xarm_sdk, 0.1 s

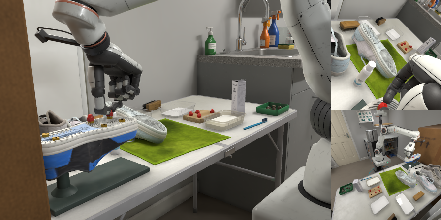R 542 269 861, 1 0 -100, 35 -94 0, 1, tips 25 50 155, 26 81 157, 9 64 89, -14 61 80, -32 59 73. Base. Camera -112 767 1072, 66 -71 -24, -74 -67 -3
arm.set_servo_cartesian([541.6, 268.7, 860.6, 179.9, -0.7, 20.5])
arm.set_gripper_position(9)
arm.move_thumb(24.6, 49.6, 154.8)
arm.move_index(25.7, 81.2, 157.2)
arm.move_middle(9.4, 63.6, 89.0)
arm.move_ring(-14.2, 61.0, 79.6)
arm.move_little(-31.5, 59.5, 72.5)
base.move(0.0, 0.0, 0.0)

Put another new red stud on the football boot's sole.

arm.set_servo_cartesian([541.1, 268.7, 862.5, 179.8, 0.1, 17.0])
arm.set_gripper_position(0)
arm.move_thumb(25.2, 55.8, 151.9)
arm.move_index(26.9, 75.3, 154.2)
arm.move_middle(9.4, 63.6, 88.9)
arm.move_ring(-14.4, 61.2, 79.1)
arm.move_little(-31.0, 59.5, 72.7)
base.move(0.1, 0.0, 0.0)
